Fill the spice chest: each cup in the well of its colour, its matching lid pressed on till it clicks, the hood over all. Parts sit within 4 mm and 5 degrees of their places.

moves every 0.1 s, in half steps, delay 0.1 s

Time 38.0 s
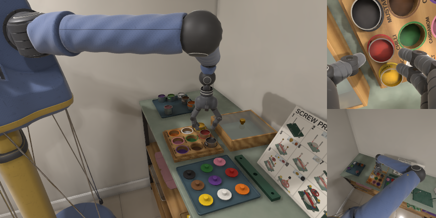C528 R547662511499600500402499518057t500460676i515539679m485539678e524529416

R484478600499498502500
R483488604500498500500
R483492604500498500500e520498594
R481492601500496500500
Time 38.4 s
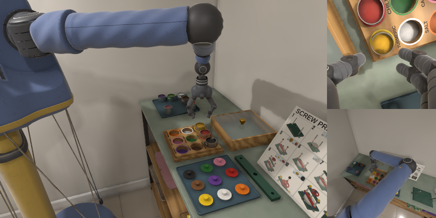C528 R544660533498600500401499517057t500460676i515539679m485539678e528528436

R481490603
R481492603501498498500
R483490604501498498500e504504596
R481490603501496498500e501500599
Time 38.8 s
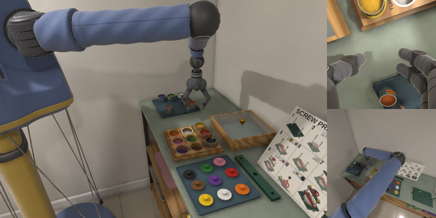C528 R540658556499600500401499515057t500460676i515539679m485539678e530528458

R481490603e497506597
R484490603501498498500e493504599
R482492602
R481490603501496498500
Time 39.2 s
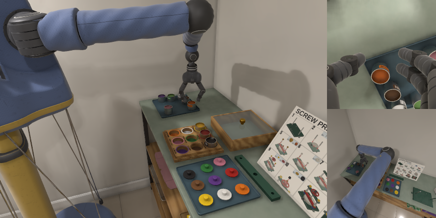C528 R536657579499600500401499513057t500460676i515539679m485539678e528528480

R481494603
R483494604501498498500
R482502599501498498500
R484512588e474518589
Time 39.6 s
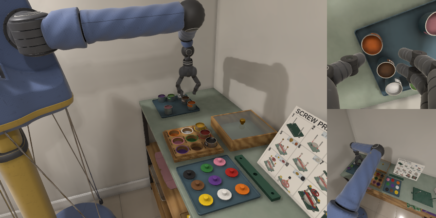C528 R532657601499600499401499511057t500460676i515539679m485539678e523530501

R487518567501498498500e477518573
R491518541
R495514520
hold
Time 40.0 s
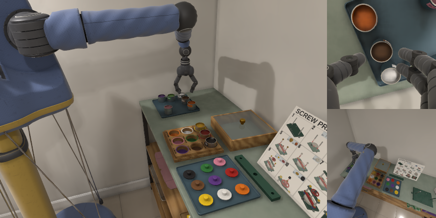C528 R531661612500600499401500510057t500460676i515539679m485539678e519533512

hold
hold
hold
R499512502
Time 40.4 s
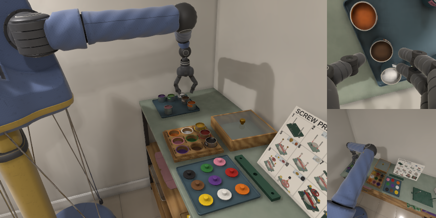C528 R531661612500600500400500510057t500460676i515539679m485539678e519533512

R499528502
R497544501
R498548499
R498542499
